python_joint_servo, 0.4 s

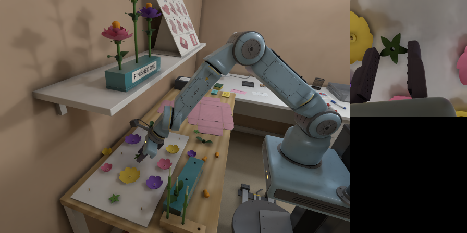R joints -16 49 11 95 93 -9 89, 672 256 48, 54 20 -82, 35 -94 0, 36. Torso joints 481. Base. Camera 390 753 535, 25 -83 -50, -95 -32 6
arm.servo_j([-0.282, 0.861, 0.186, 1.664, 1.624, -0.164, 1.550])
arm.gripper.move(0.036)
torso.move(0.481)
base.move(0.000, 0.000, 0.000)

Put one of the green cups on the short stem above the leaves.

arm.servo_j([-0.203, 0.819, 0.327, 1.736, 1.416, -0.081, 1.464])
arm.gripper.move(0.031)
